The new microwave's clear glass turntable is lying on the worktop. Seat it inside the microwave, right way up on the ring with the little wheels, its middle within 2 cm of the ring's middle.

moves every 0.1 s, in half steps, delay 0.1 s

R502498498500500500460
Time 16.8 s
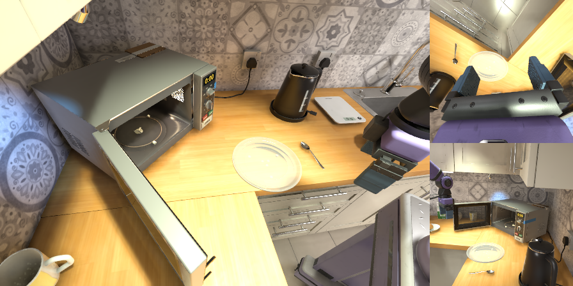C546 R584571311499600500442499418094e662460275

R494502497500504502460
R484510495497510508462
R467522491495522514500
R449532487492536521500
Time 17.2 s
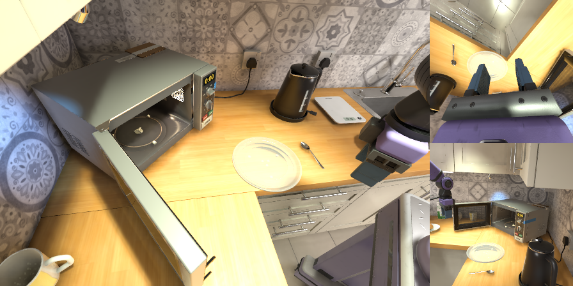C546 R580574310494600498435494424050e659460276

R437540486490548525500
R433542490489556527500
R434542494490560525500
R440540498490560525500
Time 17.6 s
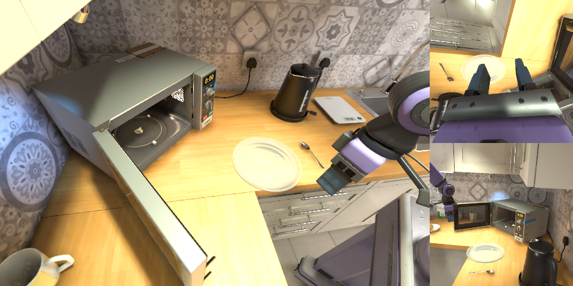C546 R566583308475597497414476456050e648461281

R447538503492560523500
R453538508494562522500
R461536510496560520500
R470536515498558518500
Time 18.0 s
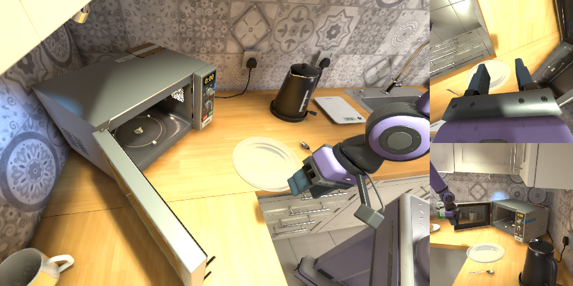C546 R556592310461592507408461499050e636463285

R478534516499554516500
R484532517501552516500
R488534519503552514500
R494538522507554515500
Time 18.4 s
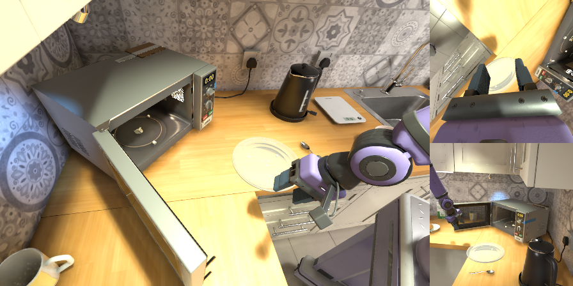C546 R551600314457587524420451534050e623467279

R499544528508558517500e423530467
R509548531512562517500e416538472
R517550532516562518500
R523550530521560516500
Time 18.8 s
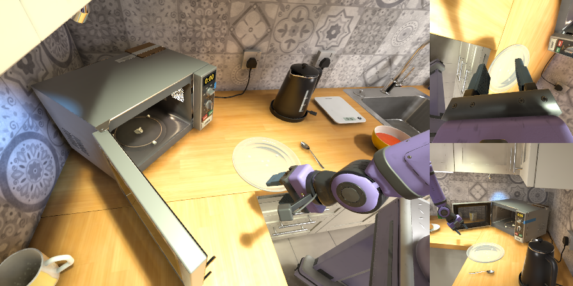C546 R553610321463578550448438559050e606475273

R531550531525558516500
R535546529529554517500
R538542524531548517500
R533530517525536512500
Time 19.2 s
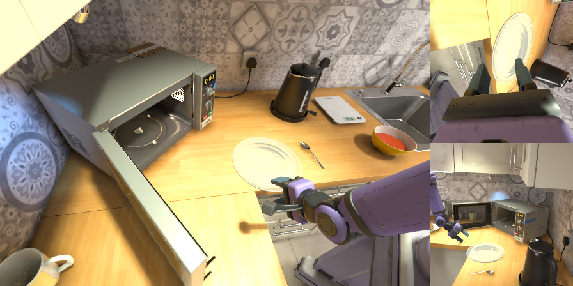C546 R560620327479562576482421559050e586489265

R523518510517522508500
R514508505510512505500
hold
hold
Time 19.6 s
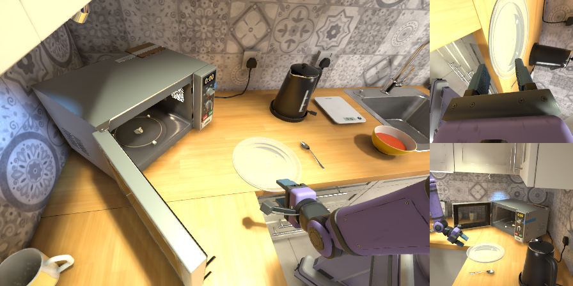C546 R563623329486554583492416553050e580495262

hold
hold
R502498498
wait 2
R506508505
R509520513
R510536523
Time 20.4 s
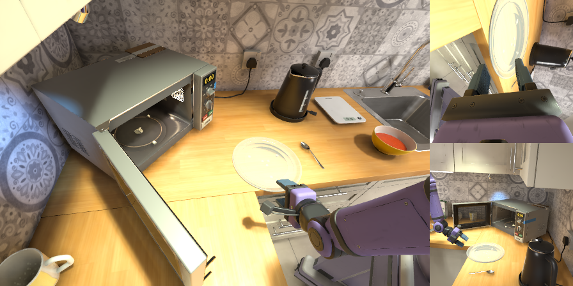C546 R564625329486554583491416553050e578497263

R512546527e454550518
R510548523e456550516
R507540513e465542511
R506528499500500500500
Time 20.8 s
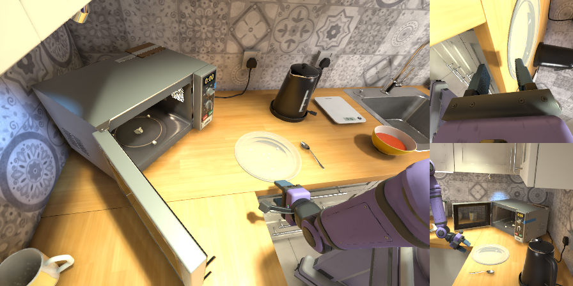C546 R565634334486554583491416554050e569507266

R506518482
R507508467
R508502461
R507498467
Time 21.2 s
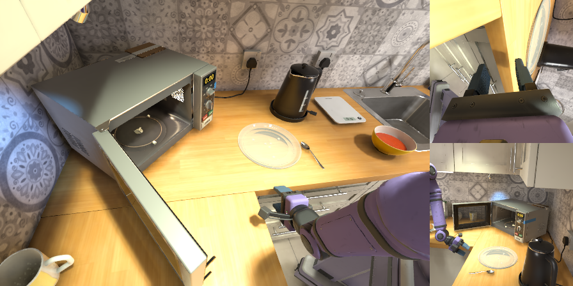C546 R566638330486554583491416553050e568509262

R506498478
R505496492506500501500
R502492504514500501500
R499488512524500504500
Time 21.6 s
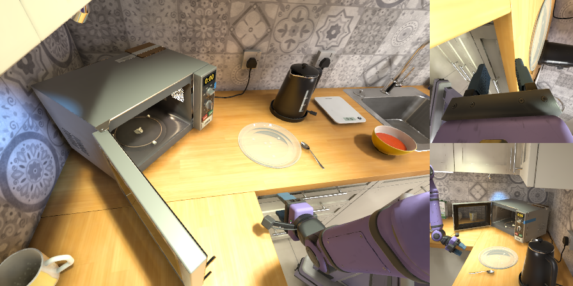C546 R567638327486552584491414551050e567511258

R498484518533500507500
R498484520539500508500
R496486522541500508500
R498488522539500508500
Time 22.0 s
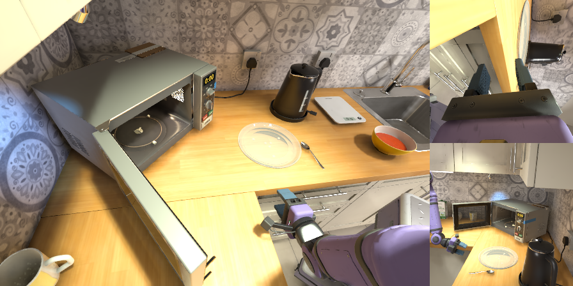C546 R566635330484528595495404528050e561524250

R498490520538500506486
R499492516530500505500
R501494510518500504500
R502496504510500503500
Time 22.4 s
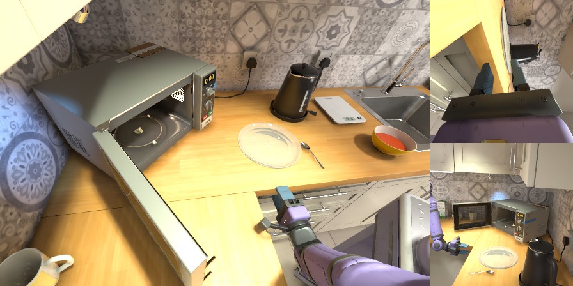C546 R566633334483504598499400504036e557536245

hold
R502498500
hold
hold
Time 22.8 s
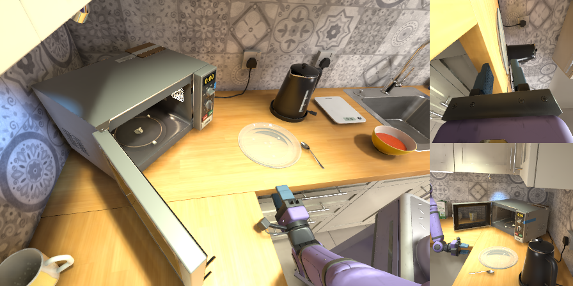C546 R566633335483501599500400501036e557537245

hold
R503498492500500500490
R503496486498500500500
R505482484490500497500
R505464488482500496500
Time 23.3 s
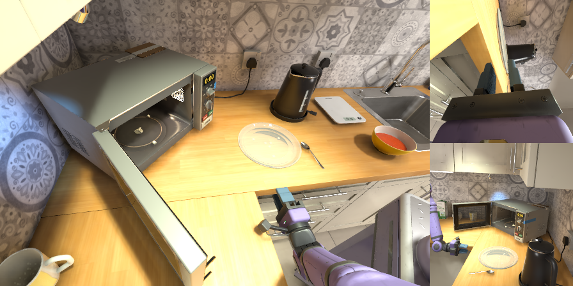C546 R566632333483504598499400504026e558533244

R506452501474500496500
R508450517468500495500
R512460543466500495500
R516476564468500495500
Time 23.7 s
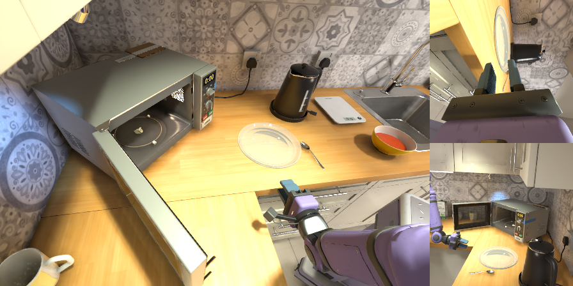C546 R567622336484526595495404526026e569510255

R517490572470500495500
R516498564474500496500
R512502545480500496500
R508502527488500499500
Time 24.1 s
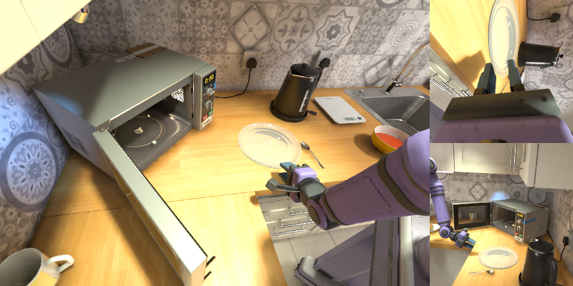C546 R570622350485545588492411544026e574500272

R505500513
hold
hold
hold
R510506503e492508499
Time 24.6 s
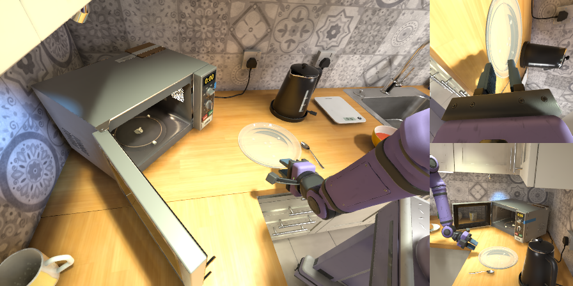C546 R571622352485546587492411546026e575499275

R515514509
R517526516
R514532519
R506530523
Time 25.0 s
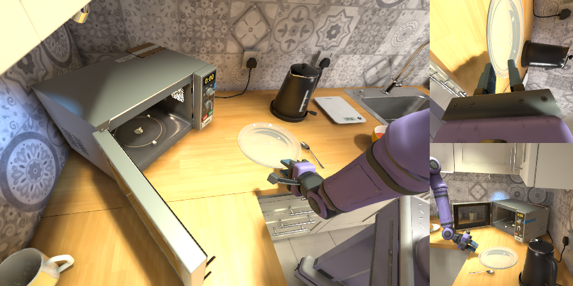C546 R573626354485546587492411546026e570505279

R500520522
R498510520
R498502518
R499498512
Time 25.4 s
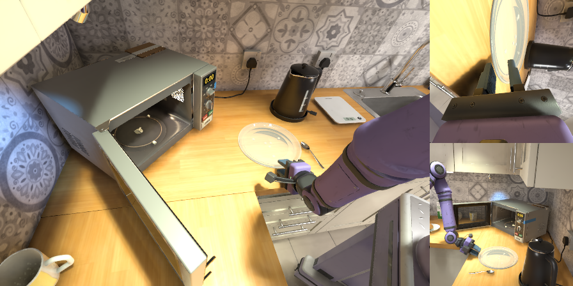C546 R573631359485546587492411546026e568509283

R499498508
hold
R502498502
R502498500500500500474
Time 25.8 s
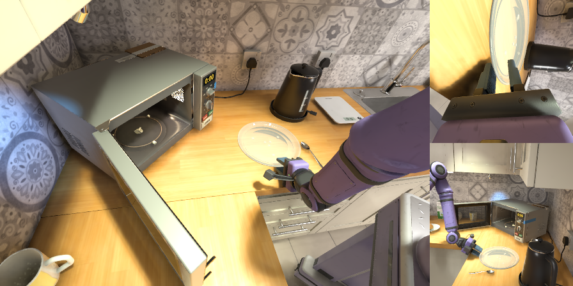C546 R573631361485547587492412546026e568509284

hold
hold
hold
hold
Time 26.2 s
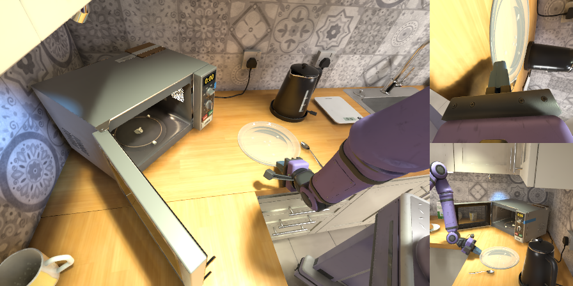C546 R573631361485547587492412546000e568509284

hold
R502498500500500500526
hold
hold
hold
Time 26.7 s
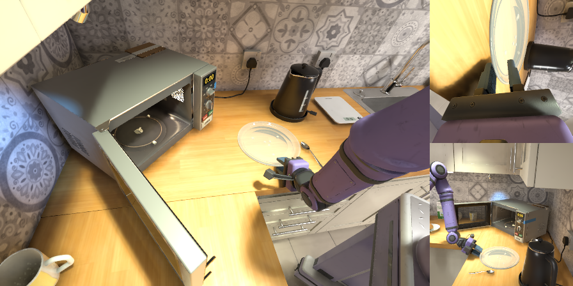C546 R573631361485547587492412546026e568509284

R500498498
R502500496
R502504496
R504506502
R503504508
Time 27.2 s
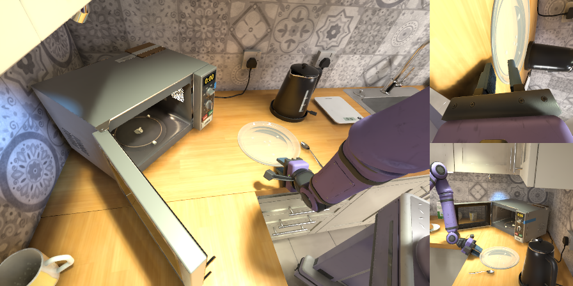C546 R573632361485547587492412546026e567510284

R503500512
R501498512
R501498510
R501496506
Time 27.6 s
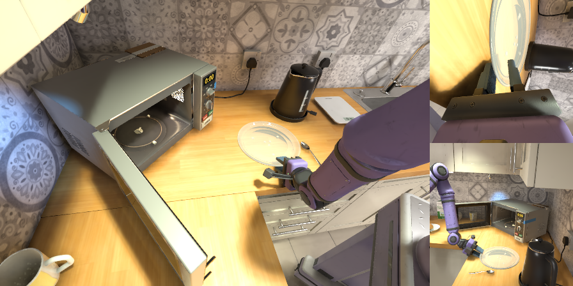C546 R573632363485547587492412546026e567510286

hold
R502498500
R502498500500500500474
hold
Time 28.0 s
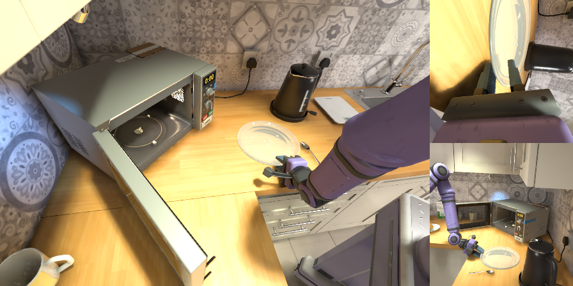C546 R573632364485547587492412546026e567510287

hold
hold
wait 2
R501498490
R500496480
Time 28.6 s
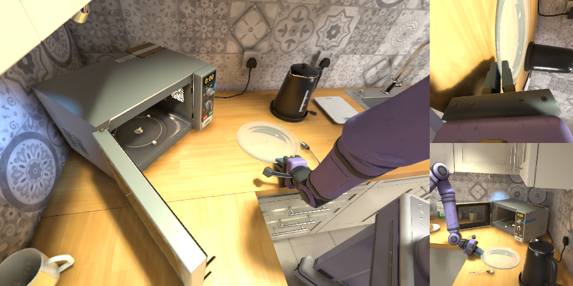C546 R573632363485547587492412546007e567510286

R498496462
R495496449e498498454
R492498439
R492498435
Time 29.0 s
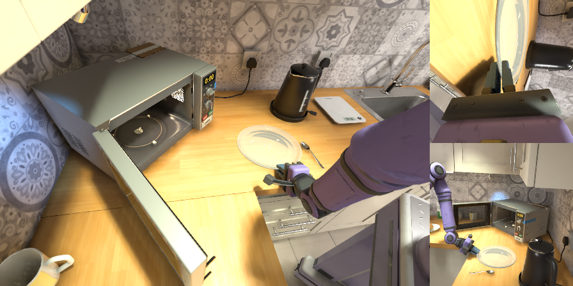C546 R572632354486547587493411546007e567509277

R494498435
R494498435
R492498435
R492500437
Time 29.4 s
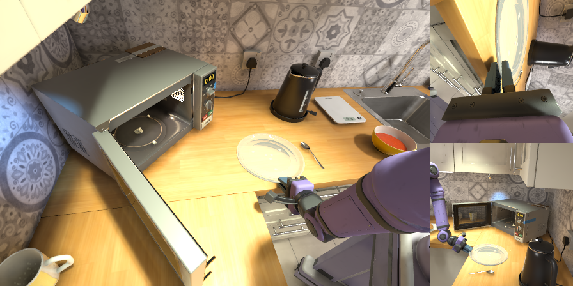C546 R570632339486546587493411546007e568508266

R493504445
R496508453
R499508472
R499506486
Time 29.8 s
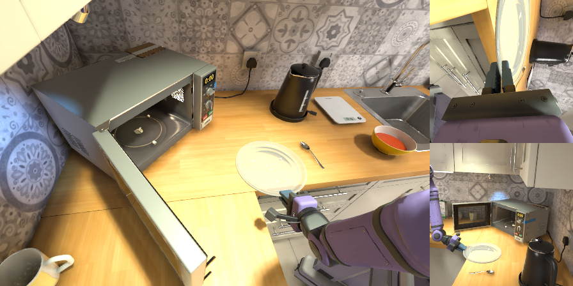C546 R569633330485546588492411545007e568509258

R501504494
R500500496498500500529
hold
hold
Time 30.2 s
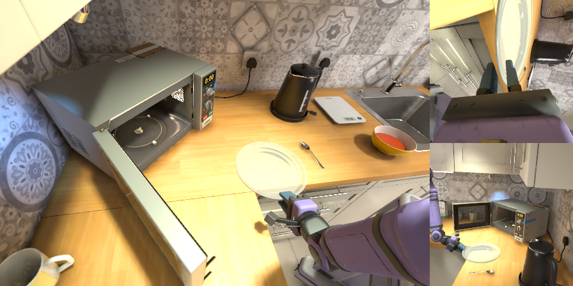C546 R569634329485546588492411545036e568510258

hold
hold
R502500504506500501500
R501502508516500503500
R499504512528500507500
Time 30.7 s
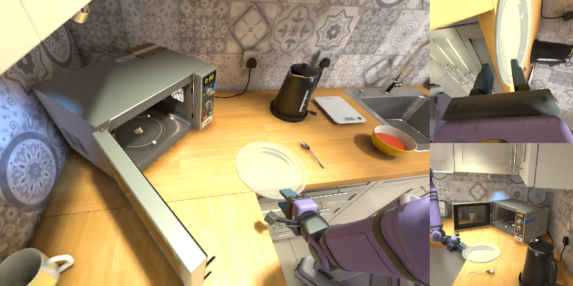C546 R569634330485543589493410543036e566513257

R496504518539500508500
R498500520544500506500
R498496520544500506500
R499494516533500507500e477576466
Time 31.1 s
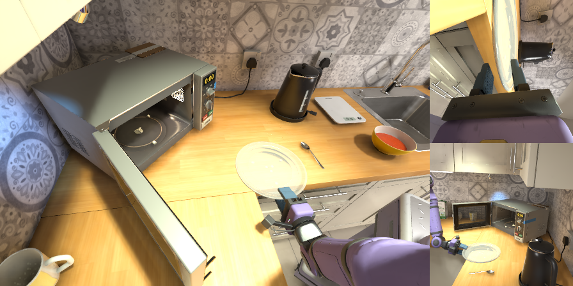C546 R568635334484516597497401516036e558532248

R499496510522500504500
R502496504
R502498502504500500500
R502498500
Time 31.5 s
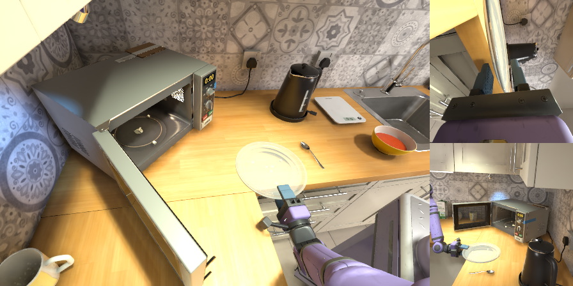C546 R568634336483502599499400502036e556539245

hold
R502498498498500500464
hold
hold
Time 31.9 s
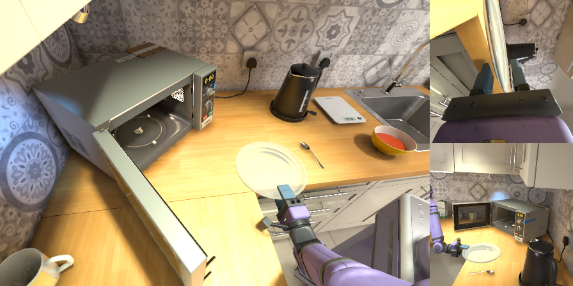C546 R568634336483502599499400502024e556539245

hold
R502496500
R500488500502498502500
R496478500
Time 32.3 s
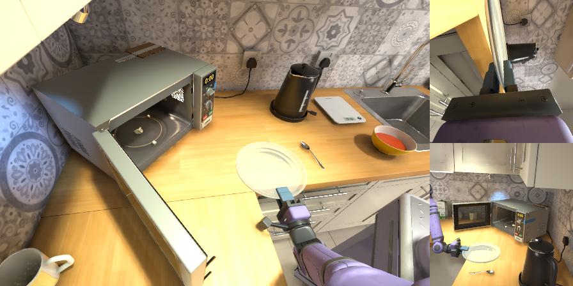C546 R568634336483503599499400502012e556538245

R488460501504494502500
R478444500506488501500
R462436498508480501500
R446438499508474503500
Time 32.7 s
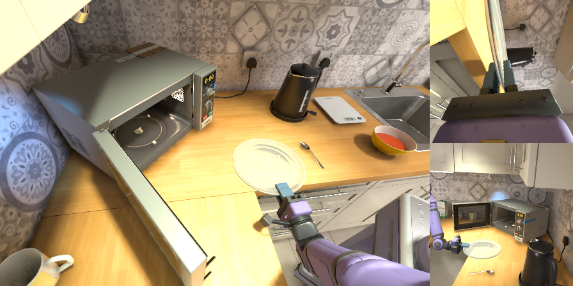C546 R563626336476503597499400503012e561528244

R436452502506470503500
R433468504506468503500
R431474506506468503500
R431476506504468502500e497502508
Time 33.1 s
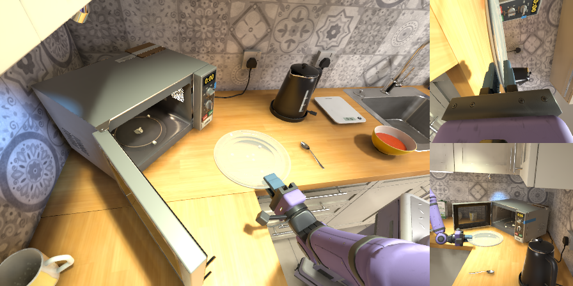C546 R549617336452502588499400502012e563522246

R429474507504466502500
R429474509506468505500
R428474513506468505500
R426476513504468504500e491506527
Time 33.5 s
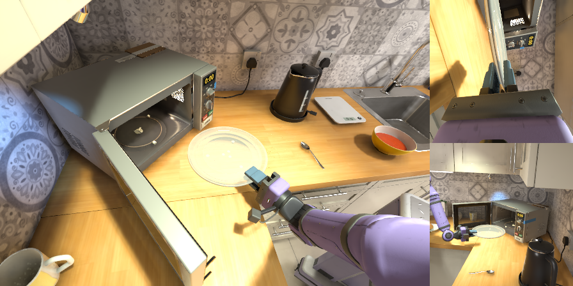C546 R533613338431502573499400501012e563520251

R432478514504470504500e492506523
R441480513504476504500e490508523
R457482510504482504500e492508517
R473488506504490504500
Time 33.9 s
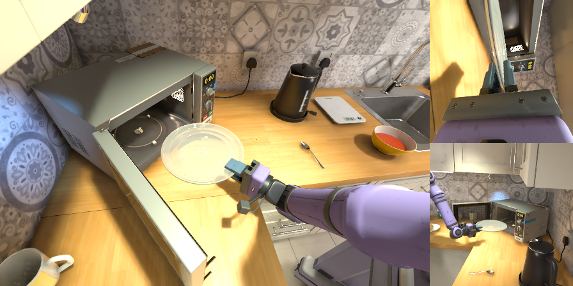C546 R518610341417502556498400501012e562520256

R490492503
hold
R502494500502500504500
hold
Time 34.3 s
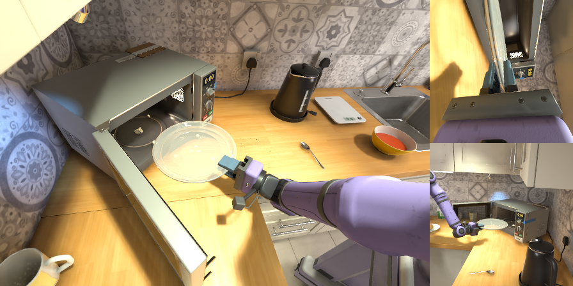C546 R516609341415502553498400501012e562520257

R502494500503500506500
hold
hold
R502494500504500504500
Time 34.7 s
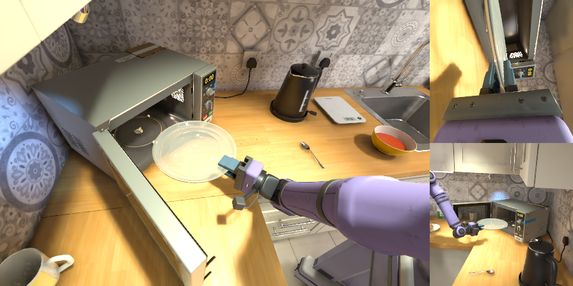C546 R516609341415501553499400501012e562520257

hold
R498496502
R487494507
R470494517
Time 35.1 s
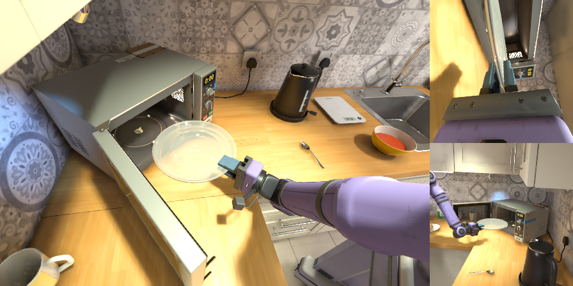C546 R515609342415501553499400500012e561521257

R453494532503500506500e490514519
R438494540e486520523
R429494546e483524527
R423494549e483526529
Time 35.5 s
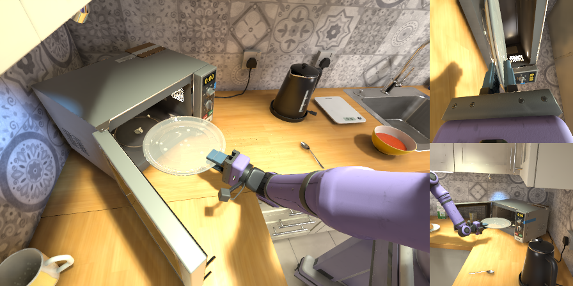C546 R504609349416500554500400500012e559524263

R423492549e483528531
R425492545e483530531
R432494544e483532529
R447494535e488528523
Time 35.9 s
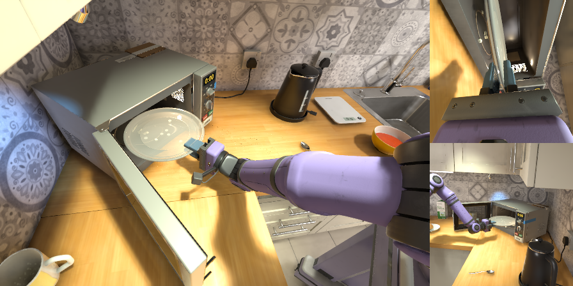C546 R487609360415500553500400500012e555530270

R466492523e491520515
R481492510e495512508
Re498506502
hold
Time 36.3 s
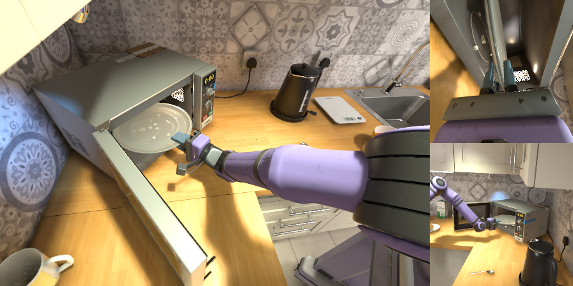C546 R479609364415500553500400500012e554532273

hold
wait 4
R502492500
hold
hold
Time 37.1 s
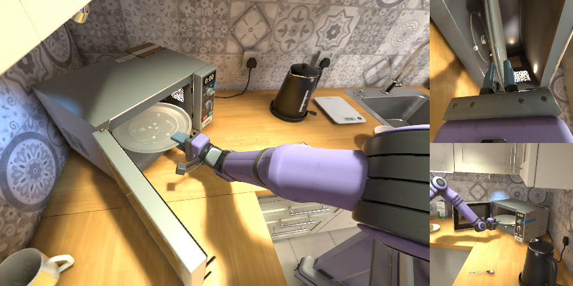C546 R480609364415500553500400500012e555532273

hold
R492496503502502502500
R479500510502504502500e494516501
R458504518502506502500e489528505
R443508527500508500500e485538511
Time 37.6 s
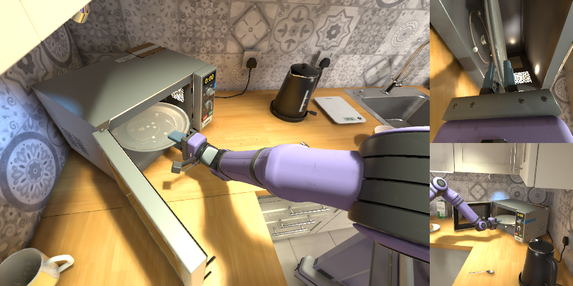C546 R474610367417502556499400501012e553535274

R439516528498510498500e485544515
R443524527496508496500e484546519
R460528518496504496500e488540517
R479526510498502498500e491528513
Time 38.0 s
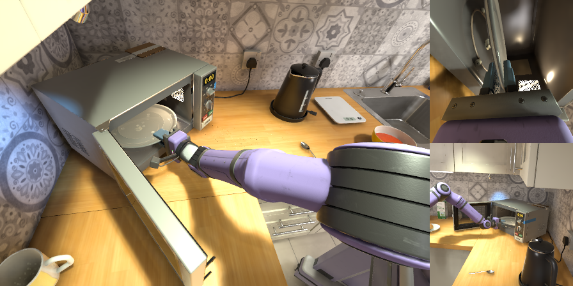C546 R463616373421509561493400506012e551543278

R492516503500500500500e495518506
R498508502e496512502
R502498500502500502500e498506498
Re498504498
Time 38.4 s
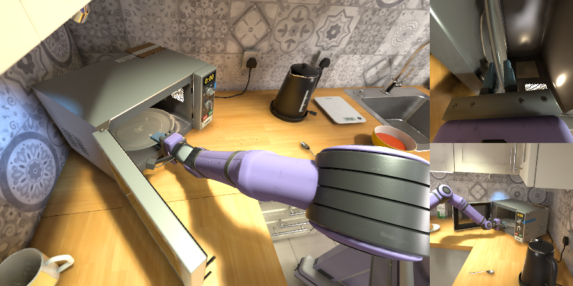C546 R461619373422512561490401508012e550545279

hold
R502494500504500504500
R500496500500500500510
R500496500500500500509
R502496498
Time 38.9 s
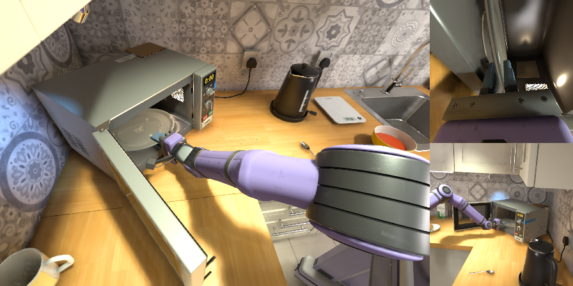C546 R461619373422514561489401509021e550544280

hold
R502498498500500500500
R502498500491500487500
R502498502480500474500
